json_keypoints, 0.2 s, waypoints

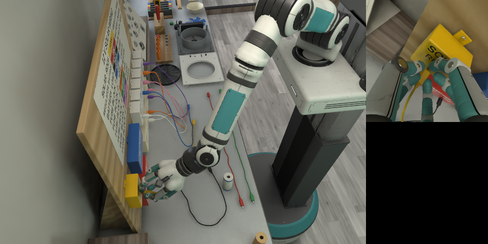R 683 361 260, 78 9 -62, -8 -97 -24, 22, tips 0 -19 147, 18 -6 147, 11 15 147, -11 16 147, -18 -7 147. Base. Camera 562 767 1059, -1 -65 -76, -100 8 -5
{"arm": {"points": [589.2, 350.7, 333.9, 684.7, 381.7, 264.9, 681.3, 340.6, 254.8], "thumb": [0.0, -18.9, 146.6], "index": [18.1, -5.6, 146.8], "middle": [11.3, 15.4, 146.7], "ring": [-11.0, 16.4, 146.8], "little": [-18.4, -6.8, 146.9]}, "base": [0.0, 0.0, 0.000]}

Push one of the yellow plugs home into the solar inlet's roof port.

{"arm": {"points": [593.0, 350.8, 335.7, 688.7, 380.3, 266.7, 685.3, 341.4, 257.0], "thumb": [0.0, -18.9, 146.1], "index": [18.4, -6.0, 147.1], "middle": [10.4, 14.5, 146.4], "ring": [-15.9, -4.6, 139.1], "little": [-7.6, 11.7, 137.4]}, "base": [-0.1, -0.7, 0.000]}
